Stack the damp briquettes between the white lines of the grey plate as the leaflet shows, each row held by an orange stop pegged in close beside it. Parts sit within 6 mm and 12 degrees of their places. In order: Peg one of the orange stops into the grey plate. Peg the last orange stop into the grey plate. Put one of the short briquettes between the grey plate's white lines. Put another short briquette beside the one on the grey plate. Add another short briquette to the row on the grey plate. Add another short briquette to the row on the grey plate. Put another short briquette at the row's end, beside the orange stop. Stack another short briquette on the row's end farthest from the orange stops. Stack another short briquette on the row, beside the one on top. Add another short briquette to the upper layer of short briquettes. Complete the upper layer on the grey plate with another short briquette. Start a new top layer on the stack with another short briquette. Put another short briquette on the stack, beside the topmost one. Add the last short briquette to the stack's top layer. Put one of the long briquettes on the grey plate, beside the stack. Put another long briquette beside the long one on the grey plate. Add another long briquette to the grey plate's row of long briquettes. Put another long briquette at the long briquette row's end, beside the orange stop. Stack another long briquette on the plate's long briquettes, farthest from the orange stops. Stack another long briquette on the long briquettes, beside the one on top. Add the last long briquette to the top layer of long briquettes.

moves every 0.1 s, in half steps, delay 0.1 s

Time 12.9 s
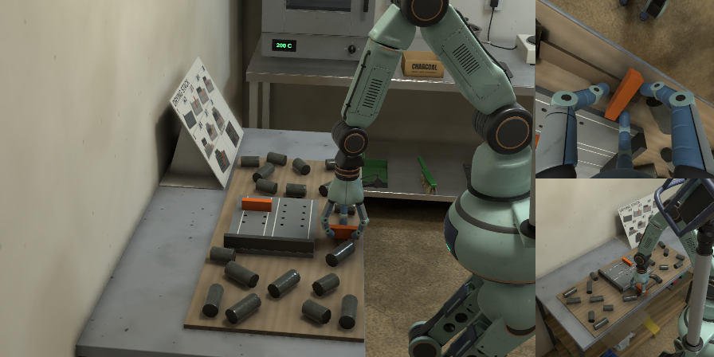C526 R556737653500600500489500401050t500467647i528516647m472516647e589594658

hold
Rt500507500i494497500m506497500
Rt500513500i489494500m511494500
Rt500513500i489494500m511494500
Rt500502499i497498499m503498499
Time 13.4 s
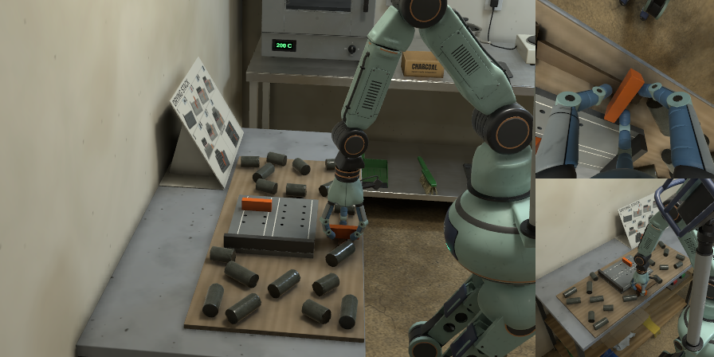C526 R555737653500600500489500401043t500471647i526515647m474515647e588595658

Rt500506498i493496497m507496497
Rt500509496i490494495m510494495
hold
Rm506495497
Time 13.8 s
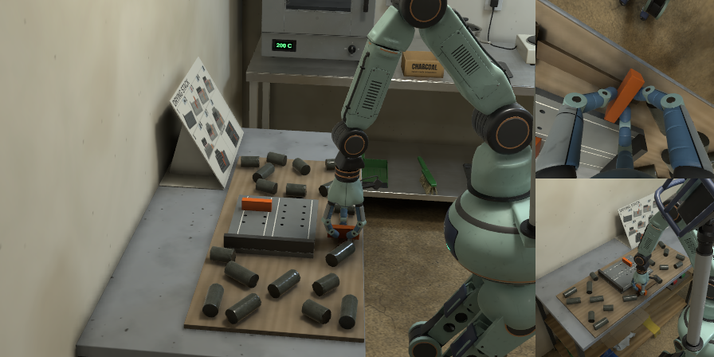C526 R555737653500600500489500401024t500479646i517510646m483510646e588595658

Rt500508497i496495498m504495498
Rt500507497i495495497m505495497
hold
hold
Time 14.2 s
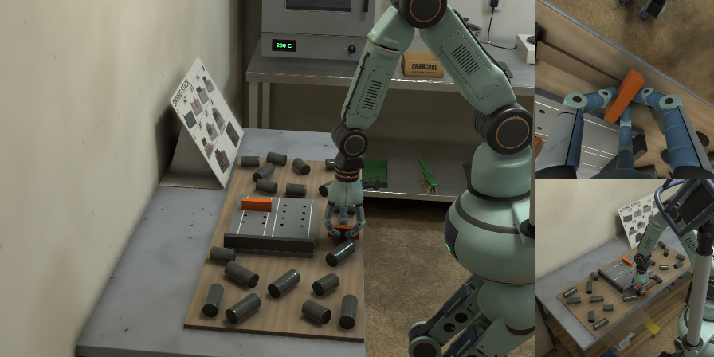C526 R555737653500600500489500401019t500480646i513510644m487510645e588595658

R500480500
R497460503
R480454514503500500500
R455460530
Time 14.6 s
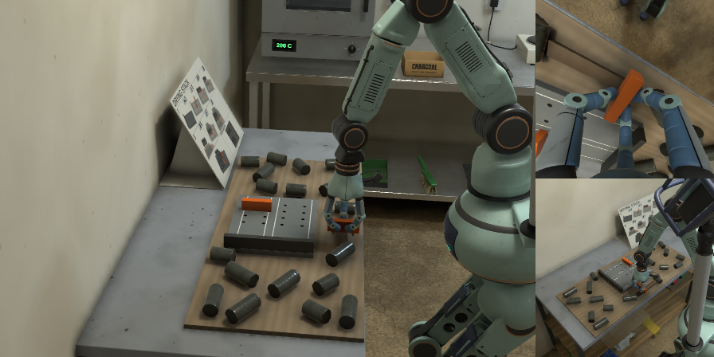C526 R555732653500600500489500401019t500480646i513510644m487510644e592592659

R428474546504500498500
R412490558506500500500
R404502564506500500500
R406510561506500500500
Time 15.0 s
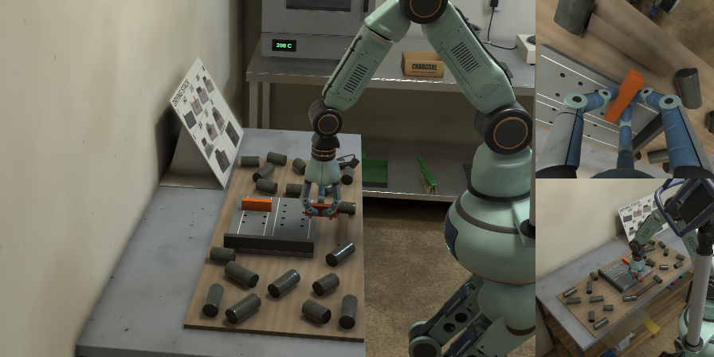C526 R539727664500600503489503401019t500480646i513510644m487510644e590593662

R425518549506500500500
R448522535
R474516517
R493506505
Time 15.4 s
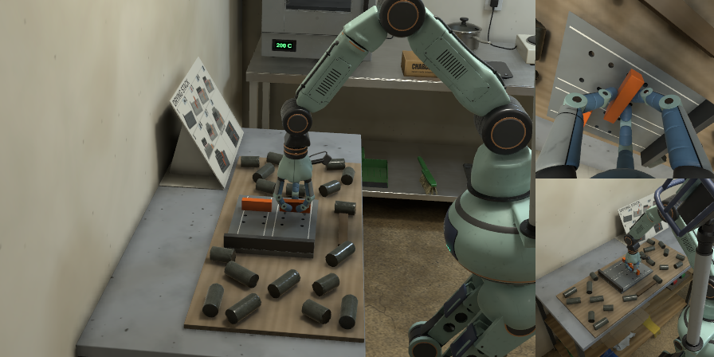C526 R525731673502600505489506401019t500480646i513510644m487510644e581602666

hold
R501500498502500501500
R500500500
hold
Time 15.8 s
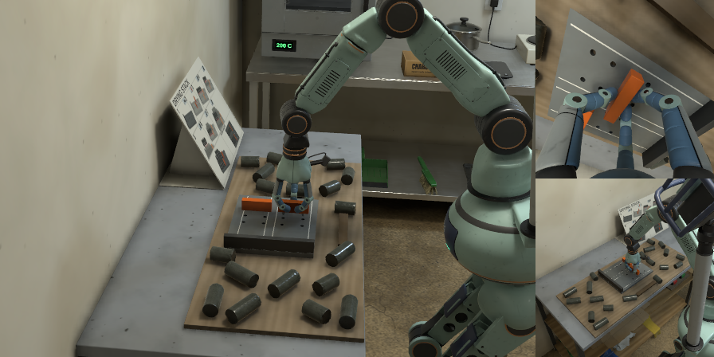C526 R524731673501600506489506401019t500480646i513510644m487510644e580603667

R500500500
R500504500
R500508500501500498500
R500512500
R498512499
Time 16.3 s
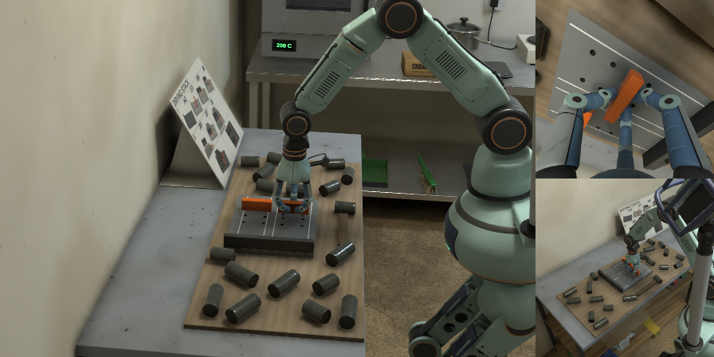C526 R524732674501600507489507401019t500480646i513510644m487510644e579603666

R500512500
R501510498
R501510498
R500512500
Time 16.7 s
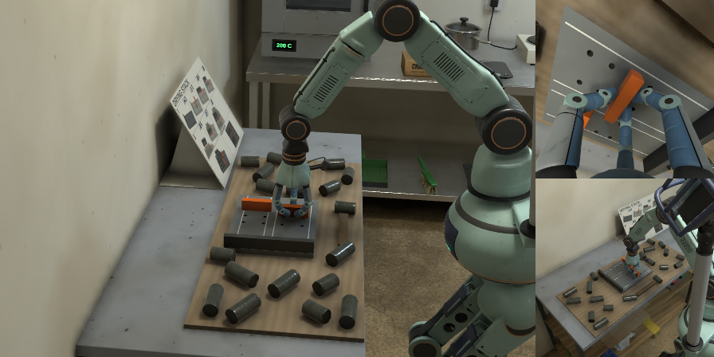C526 R524735673501600507489507401019t500480646i513510644m487510644e578605666

R499512502
hold
hold
Ri497496498m503496498
